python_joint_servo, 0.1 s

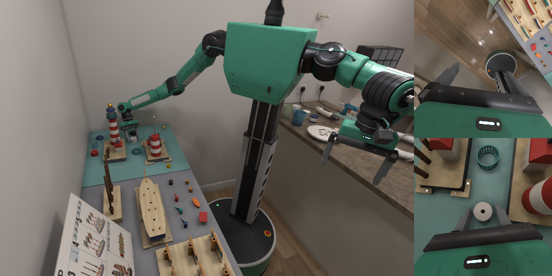R joints -9 45 25 41 77 -85 -133, 262 -705 19, 18 51 -84, 95 -32 0, 54. L joints 45 78 -37 122 87 -102 40, 443 420 451, 0 0 -100, 0 -100 0, 110. Torso joints 904. Base. Camera 1039 357 782, -73 -47 -50, -57 82 7
right.servo_j([-0.163, 0.778, 0.442, 0.716, 1.345, -1.488, -2.317])
right.gripper.move(0.054)
left.servo_j([0.783, 1.355, -0.648, 2.130, 1.520, -1.775, 0.697])
left.gripper.move(0.110)
torso.move(0.904)
base.move(0.000, 0.000, 0.000)

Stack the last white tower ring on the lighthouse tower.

right.servo_j([-0.157, 0.778, 0.438, 0.707, 1.342, -1.484, -2.322])
left.servo_j([0.783, 1.356, -0.648, 2.131, 1.520, -1.775, 0.698])
